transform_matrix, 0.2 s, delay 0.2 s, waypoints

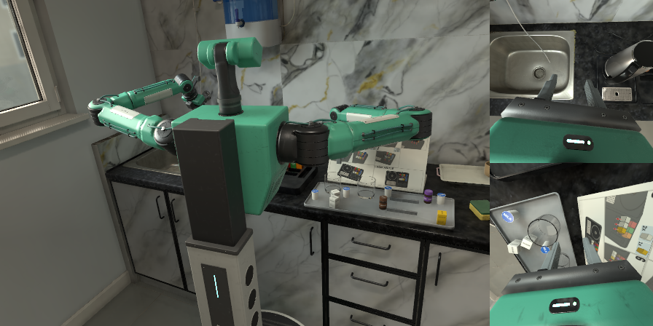R 591 -244 137, 1 0 -100, 100 -10 1, 46. L 581 432 344, 59 -1 -81, -22 -96 -15, 56. Base. Camera -943 -517 804, 83 40 -39, 40 -91 -10
right matrix: 0.099 0.995 0.009 0.591 0.995 -0.099 -0.001 -0.244 0.000 0.009 -1.000 0.137; gripper: 0.046
left matrix: 0.779 -0.221 0.586 0.581 -0.267 -0.964 -0.009 0.432 0.567 -0.149 -0.810 0.344; gripper: 0.056
base: 0.000 0.000 0.000

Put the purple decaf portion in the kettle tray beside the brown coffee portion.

right matrix: 0.097 0.995 -0.001 0.569 0.995 -0.097 0.002 -0.347 0.001 -0.001 -1.000 0.129
left matrix: 0.784 -0.221 0.580 0.581 -0.263 -0.965 -0.011 0.432 0.562 -0.144 -0.814 0.345
base: 0.000 -0.001 0.000
